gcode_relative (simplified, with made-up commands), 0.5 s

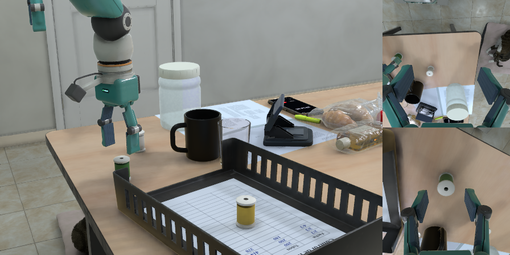R 501 20 78, 0 0 -100, -50 86 0, 58. L 383 236 279, 0 0 -100, 0 100 0, 96. Camera 320 -944 433, 30 90 -32, 95 -33 -2

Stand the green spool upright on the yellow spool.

T1 G91 G1 X0.7 Y-0.1 Z-53.4 A0.0 B0.1 C0.0 S44.0
